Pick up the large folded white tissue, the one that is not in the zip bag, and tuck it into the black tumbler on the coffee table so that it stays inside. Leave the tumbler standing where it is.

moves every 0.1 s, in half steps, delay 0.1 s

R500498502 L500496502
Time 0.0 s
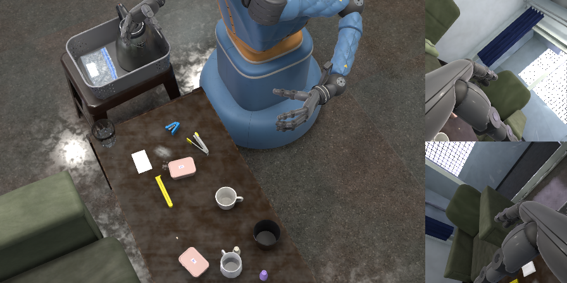C560 R425859561516503401403521485096t517487622i529606624m506607625r482607621e452909665 L534863489400493498496516599096t517513622i529394623m506393625r482393621e600861587

Lm500502500
Lm500519499r501511502
L502498502m500544486r504542495
R502496502 Li500501500m500555464r505563468
Lm500542457r504552450
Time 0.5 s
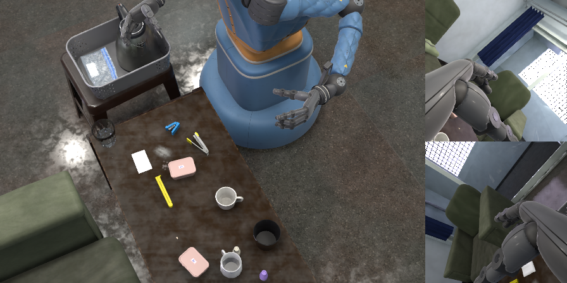C560 R425859561516504401403521485096t517487622i529606624m506607625r482607621e452909665 L534863489400493498496516599086t517513622i529394624m506427617r485422620e600861587

Lm500519469r501524456
hold
Lm500501494r500501493
Li500501501m500500495r500499495
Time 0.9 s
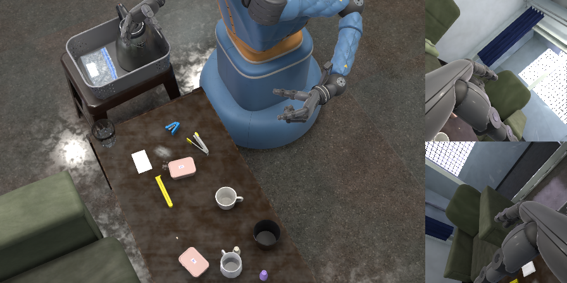C560 R426859561516504401403521485096t517487622i529606624m506607625r482607621e452909665 L534863489400493498496516599071t517513622i529395624m506456579r487461571e600861587

L504508494t500494502i499511502
L508526482t500489502i498516502
L490546480t500488501
L458560487t500489500i499509499
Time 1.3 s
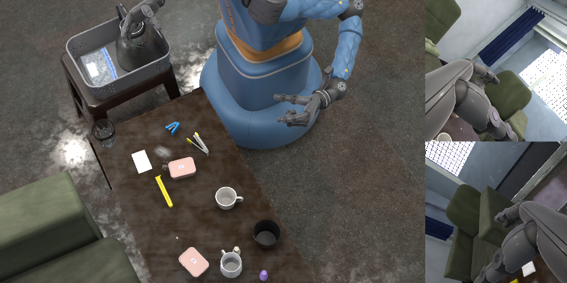C560 R426859561516504401403521485096t517487622i529606624m506607625r482607621e452909665 L535868486400493498496516599057t517505624i528408626m506456575r487459567e600863584

L432564497t500490499i499509499
L420560505t500488500i499510500
L414552511500500498500t500489500i500505500
L412548515502498494500t500495500i500504500e464552494
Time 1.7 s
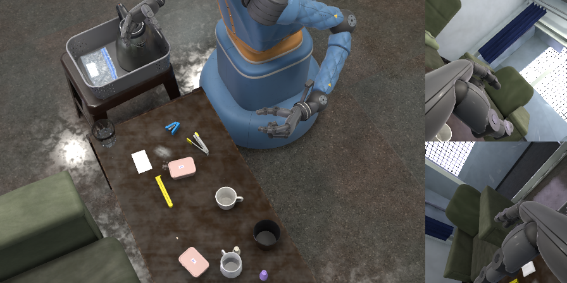C560 R425859561516504401403521485096t517487622i529606624m506607625r482607621e452909665 L519882485400492498496516599037t517491623i527419625m506456575r487459567e595875580

L412546517504496488500t500497500e470540494
L412544517506494482500
L412542519510492476500t500501500i500502500
L410540521512492472500t500495500i499507499m500500499r500500499
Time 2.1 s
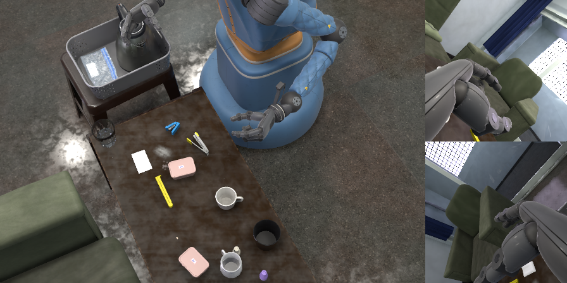C560 R426859561516504401403521485096t517487622i529606624m506607625r482607621e452909665 L499893488400503494494512599032t517487624i526422625m506456575r487459567e588884578

L410540521512492470500t500499500i500502500m500500501r500501500
L410540519512490470500i500498500m500500501
L410540519512490468500r500500501
L412538519512490466500e457542421
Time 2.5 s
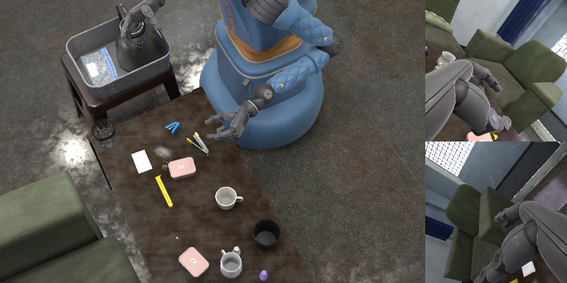C560 R425859561516504401403521485096t517487622i529606624m506607625r482607621e452909665 L478904492404525488489504599029t517486624i526423625m506456575r487460567e585889569

L416538519514490466500e437548427
L416540519514488466500e413556443
L414544519514488466500e392560459
L414544517514490468500e378556473
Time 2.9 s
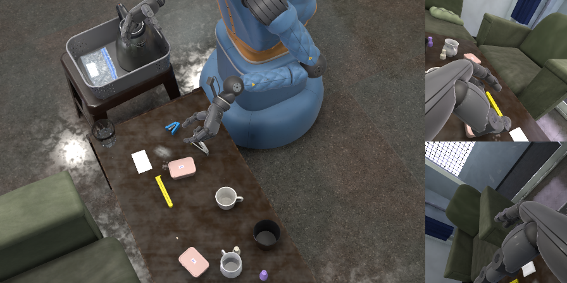C560 R426859561516504401403521485096t517487622i529606624m506607625r482607621e452909665 L458914496415550484481498598030t517486624i526422625m506456575r487460567e571900555

L412546517514490468500e370548484
L410548519514490468500e370532474
L412550519512492470500e378516463
R502498502 L416554515510492472500e386504459
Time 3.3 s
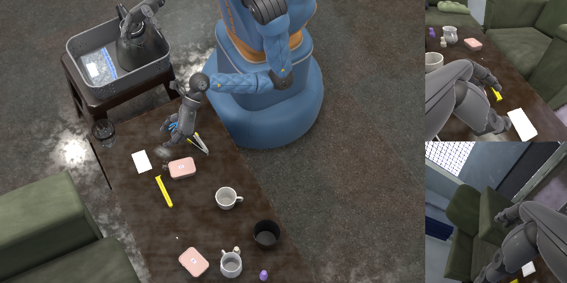C560 R425859561516504401403521485096t517487622i529606624m506607625r482607621e452909665 L439926500430570485473493596030t517486624i526422625m506456575r487460567e543910550

L424554513510492476500e398494461
L436552511508494482500e414488469
L452548505506496488500e438488479
L468542502e462490480
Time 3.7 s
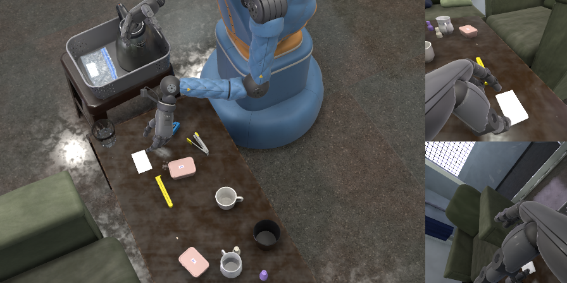C560 R425859561516504401403521485096t517487622i529606624m506607625r482607621e452909665 L423939503444582486466492594030t517486624i526422625m506456575r487460567e521909542

L484528502e482494482
hold
hold
hold
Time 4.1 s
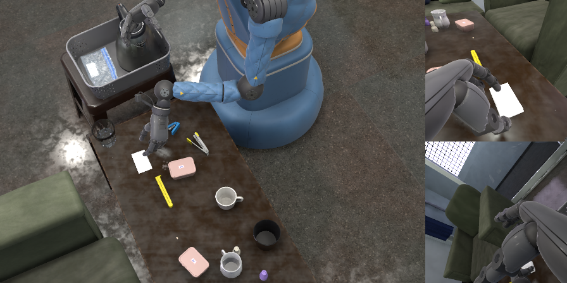C560 R425859561516504401403521485096t517487622i529606624m506607625r482607621e452909665 L420945503445582487466492594030t517486624i526422625m506456575r487460567e516908539

hold
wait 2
L502494500
hold
hold
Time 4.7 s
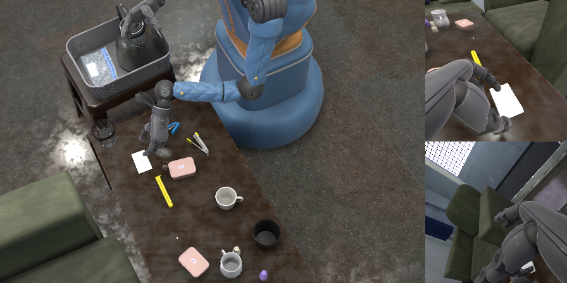C560 R425859561516504401403521485096t517487622i529606624m506607625r482607621e452909665 L420944503445582487466492594030t517486624i526422625m506456575r487460567e516908539

L500500500
L492516496
L484532492
L480536492
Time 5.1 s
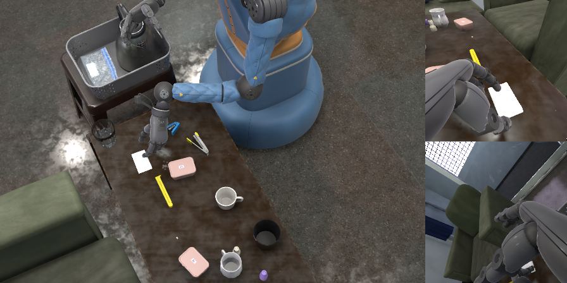C560 R426859561516504401403521485096t517487622i529606624m506607625r482607621e452909665 L419947502445582487466492594030t517486624i526422625m506456575r487460567e515908539

L480530494e474490490
L486522496e478488482
L494518496e486492486
L496514500e490496494
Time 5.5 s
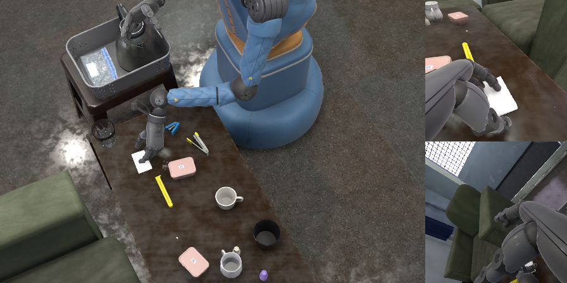C560 R426859561516504401403521485096t517487622i529606624m506607625r482607621e452909665 L415954500445582487466492594030t517486624i526422625m506456575r487460567e511906537

L500510500
hold
hold
Lt499499500
Li500499501
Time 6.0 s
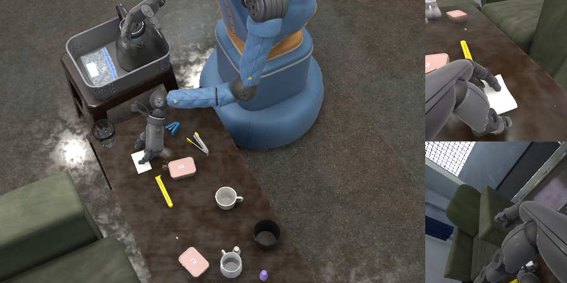C560 R426859561516504401403521485096t517487622i529606624m506607625r482607621e452909665 L414956500444582487466492594031t517486624i526423625m506456575r487460567e510906536

Lt499496500i500502500
Lt500494500i500504500m500500499r500500499
L502502502t500489499i499509499m500500497r500500497
L502502502502500500500t500485498i499513498
L502502500504500500500t500486498i499512498m500500497r500500497
Lt499488498i499510498m500500497r500500497
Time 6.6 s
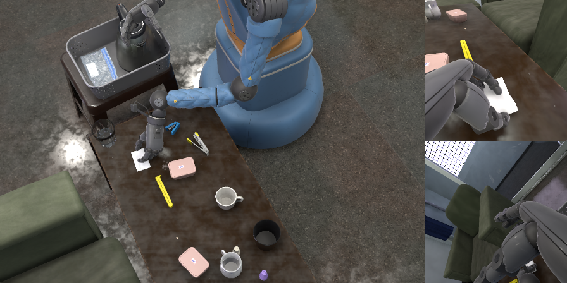C560 R425859561516504401403521485096t517487622i529606624m506607625r482607621e452909665 L414956500444582488466491594016t518477623i525433624m506456573r487460565e510906537

L502502500502500500500t499490499i499507499m500500497r500500497
L502502500504500500500t499492499i499506499m500500497r500500497
Lt500492498i500505499m500500497r500500497
L504500498502500500500t500492498i500505499m500500497
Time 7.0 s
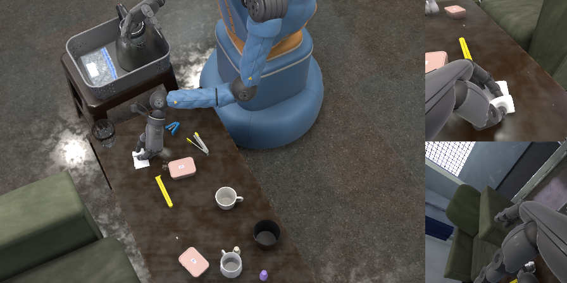C560 R426859561516504401403521485096t517487622i529606624m506607625r482607621e452909665 L414956500443582490466488593002t519468622i525442622m506456569r487460561e510906536

L504500498502500500500m500500497r500499497
L504498500t499495500i500503500m500500497
L504496500t499496500i500503500m500500497
L502496500t499496499i500503499m500499498r500499499
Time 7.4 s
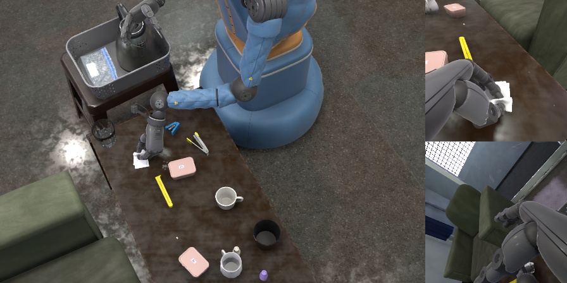C560 R425859561516504401403521485096t517487622i529606624m506607625r482607621e452909665 L414956500443582491466487593000t519462621i524446622m506456565r487459558e511906536

Lt499494499i499505499
Lr500499499
hold
Lt500493498i500507498
Lt500492498
hold
L500496502i499508497
Lt500491497
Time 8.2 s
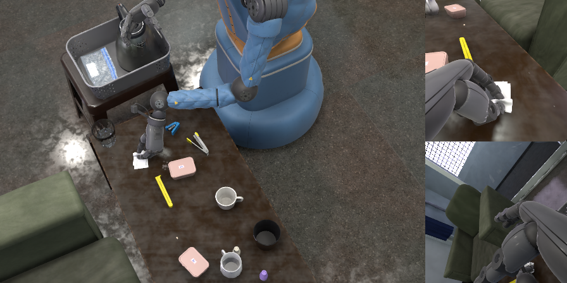C560 R426859561516504401403521485096t517487622i529606624m506607625r482607621e452909665 L414955500444582491466487593000t518461622i524446623m506455564r486458556e511906536

Li499509497
L502496502
L502490502
L500480500t501490497i499509496
L500464500t501494498i500505498
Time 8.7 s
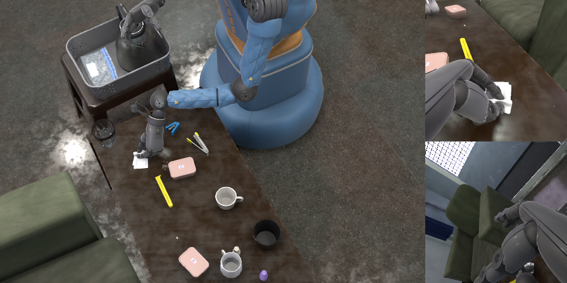C560 R425859561516504401403521485096t517487622i529606624m506607625r482607621e452909665 L414954500444582491466487593000t517461622i524446624m506455564r486458556e511906536

L502448500t501498499i500502499
L500430500m500500501r500500501e496494486
L500418502e492492484
L500420502t501496499i500503499e488492486
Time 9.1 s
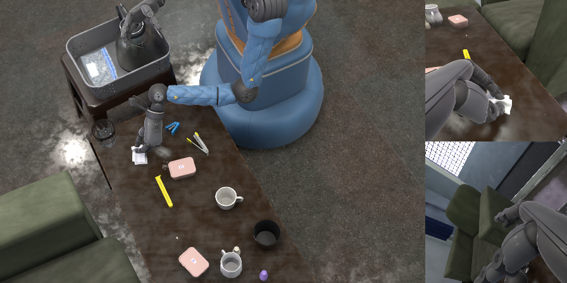C560 R425859561516504401403521485096t517487622i529606624m506607625r482607621e452909665 L414942500443582491466487593000t517462622i524446624m506455564r486458557e511905534

L500432500t501495499i500504499e486492490
L500460500t501496499i500503499e490494494
Lt500497499
L502496502m500500501r500500501
